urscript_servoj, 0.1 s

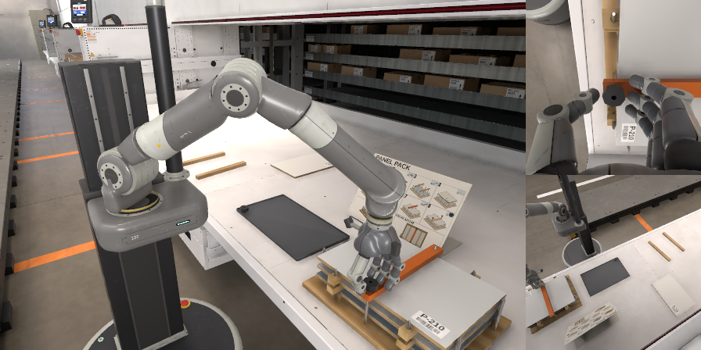R joints -37 51 17 82 -33 58 -46, 493 471 720, 1 0 -100, 1 100 0, 48, tips 0 -36 176, 30 34 178, 0 35 178, -30 34 178. Torso joints 623. Base. Camera 958 -152 1342, -78 49 -39, 54 84 -1
servoj([-0.6375, 0.8860, 0.2925, 1.4384, -0.5745, 1.0045, -0.8031])
rq_move(174)
set_thumb([0.000, -0.036, 0.176])
set_index([0.030, 0.034, 0.178])
set_middle([0.000, 0.035, 0.178])
set_ring([-0.030, 0.034, 0.178])
set_torso([0.623])
set_base([0.000, 0.000, 0.0000])

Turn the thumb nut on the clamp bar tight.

servoj([-0.5802, 0.9067, 0.3839, 1.4299, -0.6758, 1.0366, -1.2189])
set_thumb([0.000, -0.037, 0.176])
set_index([0.030, 0.035, 0.178])
set_ring([-0.030, 0.035, 0.178])
